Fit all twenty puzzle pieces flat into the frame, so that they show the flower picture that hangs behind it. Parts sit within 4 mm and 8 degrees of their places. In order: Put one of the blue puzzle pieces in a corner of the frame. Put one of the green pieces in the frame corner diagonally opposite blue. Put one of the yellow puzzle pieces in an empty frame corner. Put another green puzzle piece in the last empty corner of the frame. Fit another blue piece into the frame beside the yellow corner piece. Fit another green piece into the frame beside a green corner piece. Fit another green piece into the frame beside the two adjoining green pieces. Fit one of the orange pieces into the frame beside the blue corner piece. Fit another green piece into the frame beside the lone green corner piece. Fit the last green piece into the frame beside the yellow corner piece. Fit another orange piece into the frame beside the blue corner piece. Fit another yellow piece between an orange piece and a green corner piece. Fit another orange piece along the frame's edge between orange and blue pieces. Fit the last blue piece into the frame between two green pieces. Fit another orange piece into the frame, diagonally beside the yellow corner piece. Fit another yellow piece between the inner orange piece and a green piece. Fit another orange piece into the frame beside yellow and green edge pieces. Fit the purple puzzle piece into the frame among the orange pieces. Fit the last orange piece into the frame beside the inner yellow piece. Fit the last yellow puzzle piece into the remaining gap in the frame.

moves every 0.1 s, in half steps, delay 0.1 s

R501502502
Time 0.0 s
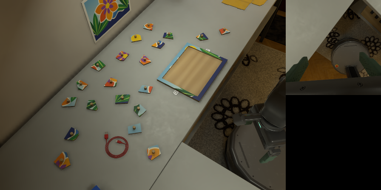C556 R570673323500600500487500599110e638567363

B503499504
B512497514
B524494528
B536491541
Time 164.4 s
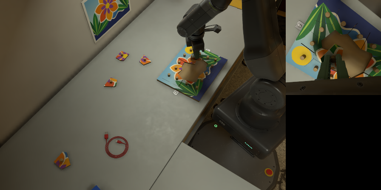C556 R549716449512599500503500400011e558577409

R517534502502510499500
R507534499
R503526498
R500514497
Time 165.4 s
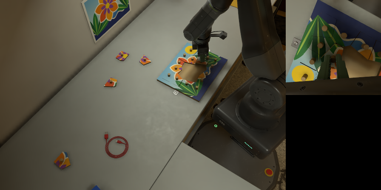C556 R555724449512599499492500400011e556581415

hold
hold
hold
R503504498500502500500
R502508496
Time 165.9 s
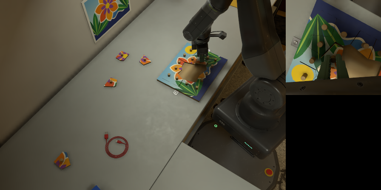C556 R554724449512599499492500400011e556581415

R502512496
R500514497
R502514499
R500510500
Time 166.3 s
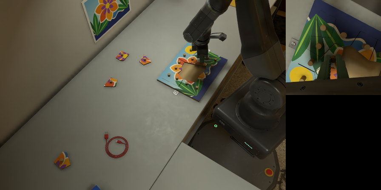C556 R555726449512599499492500400011e555583417

R500508500
R502508499
R502508499
hold
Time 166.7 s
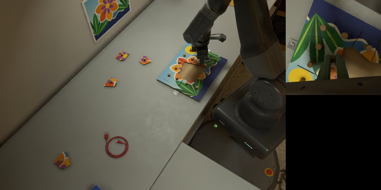C556 R555728449512599499492500400011e554584418

hold
R500502497500500500513
hold
hold
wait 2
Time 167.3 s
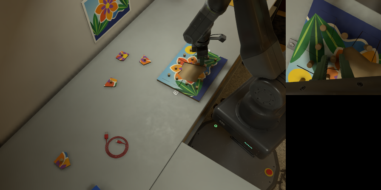C556 R555728449512599499492500400024e553584418

R499492498
R499482498
R496470498500498500500
R489464496500494500500
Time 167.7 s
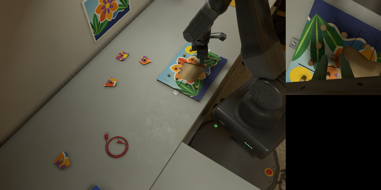C556 R554725449512599499492500400024e555583417

R468470492501484502500
R446480486501474502500
R420490481500462503500
R400498479500454503500
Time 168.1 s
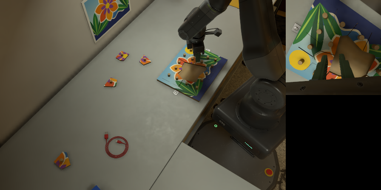C556 R546719448512599501506500400024e555579410

R389502477498448504500
R385502475498446504500
R382502475498444504500
R382502472498444504500
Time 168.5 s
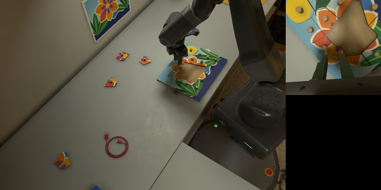C556 R522719443508600504544500410024e546581404

R382500472498444504500
R384500474498444504500
R382502475495444504500
R382502475495444504500
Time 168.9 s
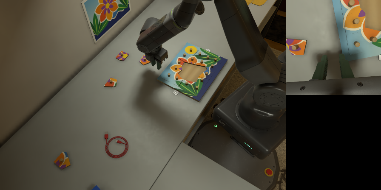C556 R496719438504600505577500436024e536586398

R384502474497444502500
R385500473497444502500
R385500473495446504500
R386502474495446504500
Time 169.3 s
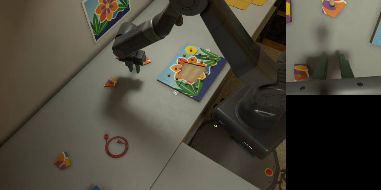C556 R471719432502600503596499473024e525593395

R394504478497448502500
R408506480497454500500
R432510484497466500500
R453516488498478501500
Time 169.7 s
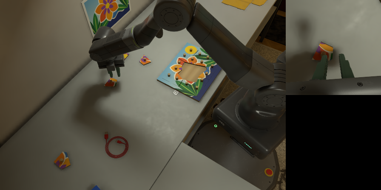C556 R449720427501600501600499508024e514604392

R476516496500488503500
R493514498
R502508499
R502504499
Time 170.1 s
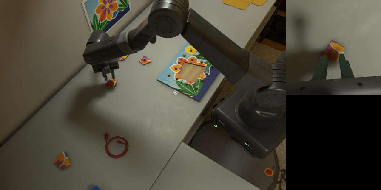C556 R444723426500600500599500516024e510609392

R502502499500500500500
hold
hold
R503508500
R503518500
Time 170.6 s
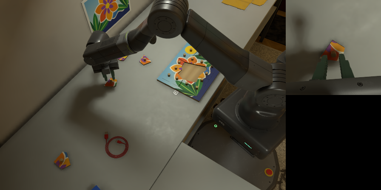C556 R444723426500600500599500516024e510610392

R503528500
R502528499
R502522499
R502514499
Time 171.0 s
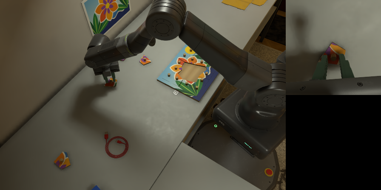C556 R444728426500600500599500516024e508612392

R503506500
R503502500
R503500500500500500476
hold
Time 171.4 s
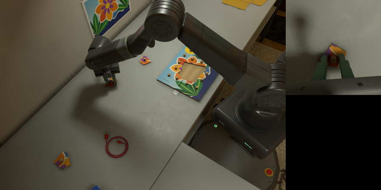C556 R444730426500600500599500516024e508613392

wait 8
R503500500
hold
hold
R504500499
hold
